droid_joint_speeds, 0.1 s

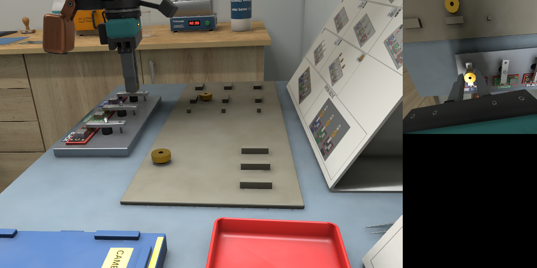R joints -7 8 98 0 74 -167, 729 88 50, 1 0 -100, -9 -100 0, 25. Camera 769 -625 230, 11 92 -38, 99 -14 -5

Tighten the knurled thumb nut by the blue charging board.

[0.01, 0.00, 0.02, -0.01, -0.03, -0.04, 0.82]
